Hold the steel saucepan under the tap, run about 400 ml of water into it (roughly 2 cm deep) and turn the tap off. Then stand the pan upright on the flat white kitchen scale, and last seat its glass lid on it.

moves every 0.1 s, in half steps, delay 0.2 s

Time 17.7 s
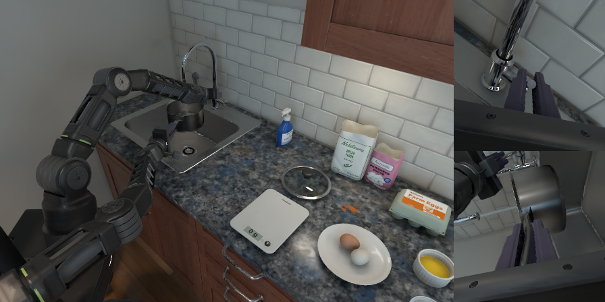C537 R440672520521509597498600491016e430645371 L488666580543543580590478463012e408598469

hold
R495490497510500499500
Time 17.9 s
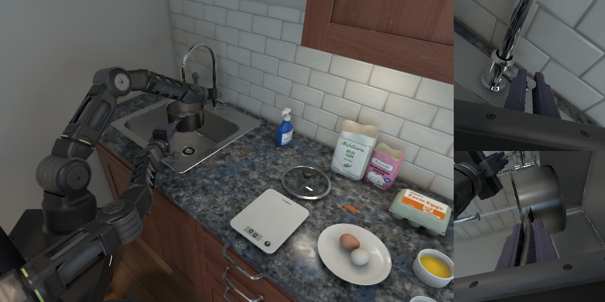C537 R441672520521510597498600490016e430645371 L488666580543543580590478463012e408598469

hold
hold
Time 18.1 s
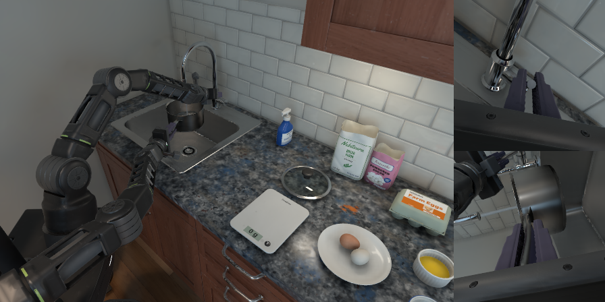C537 R440672520521509597498600491016e430645371 L488666580543543580590478463012e408598469

hold
hold
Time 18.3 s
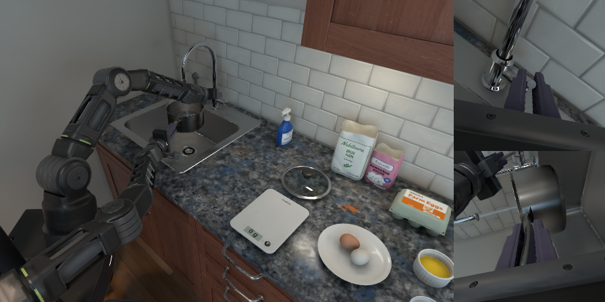C537 R441672520521510597498599490016e430645371 L488666580543543580590478463012e408598469

hold
hold
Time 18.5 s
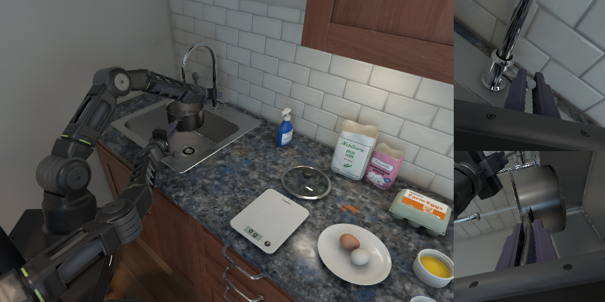C537 R440672520521509597498600491016e430645371 L488666580543543580590478463012e408598469

hold
R496488495
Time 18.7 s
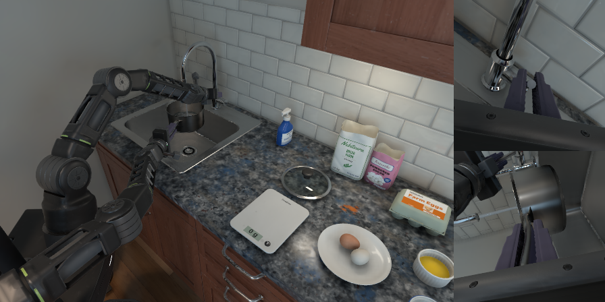C537 R441672520521510597498599490016e430645371 L488666580543543580590478463012e408598469

hold
hold
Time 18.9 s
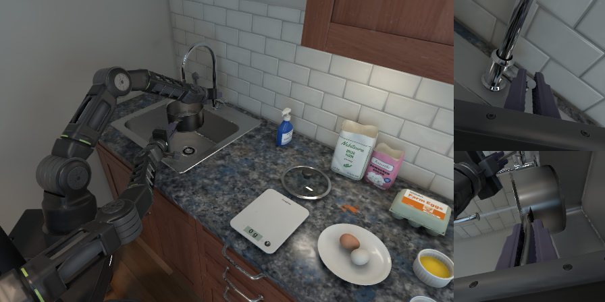C537 R440672520521510597498600490016e430645371 L488666580543543580590478463012e408598469

hold
hold
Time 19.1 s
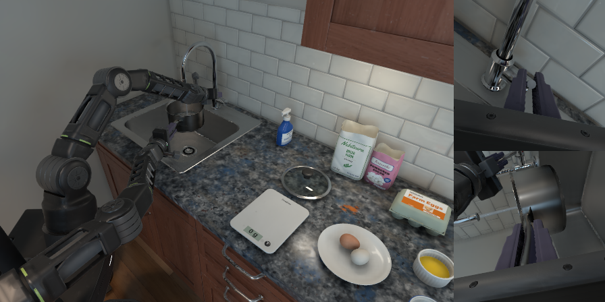C537 R441672520521510597498600490016e430644371 L488666580543543580590478463012e408598469

hold
hold
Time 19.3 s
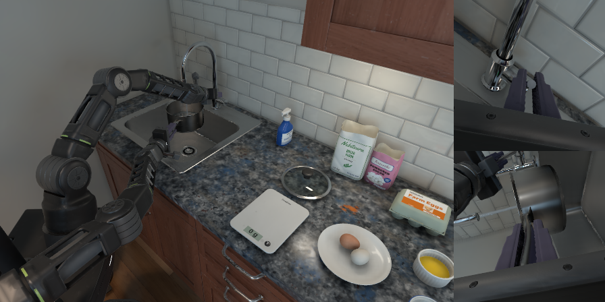C537 R440672520521510597497599490016e430645371 L488666580543543580590478463012e408598469

hold
hold
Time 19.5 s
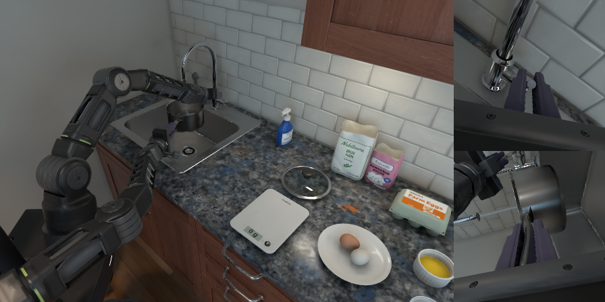C537 R440672520521510597498600490016e430645371 L488666580543543580590478463012e408598469

hold
hold
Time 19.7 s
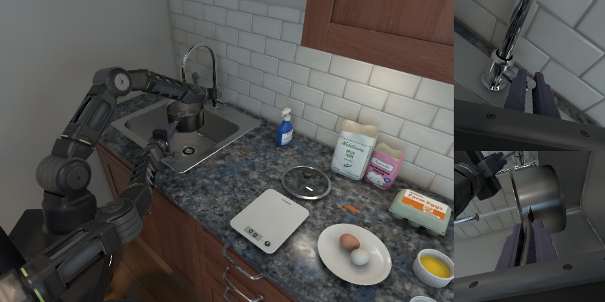C537 R441672520521511597498599490016e430644371 L488666580543543580590478463012e408598469

L503494507500510507500
L511486513506516517500
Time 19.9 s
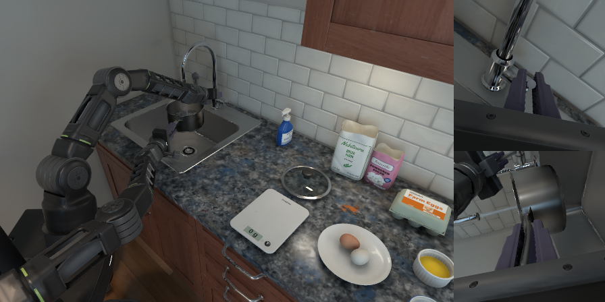C537 R440672520521510597498600490016e430645371 L488666580543543580590478463012e408598469

L518480525511514521500
L523480535516512519500
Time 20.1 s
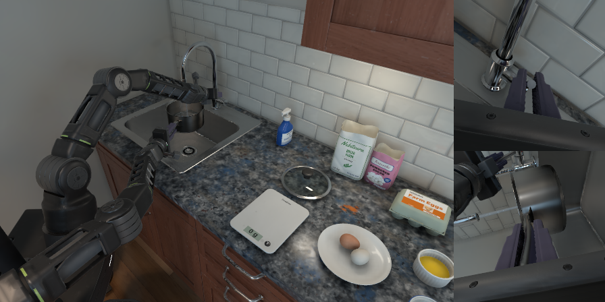C537 R440672520521511597498599490016e430644371 L488666581544544579590480461012e409598469

L532476545519510519500
L536476549517506515500e587572482
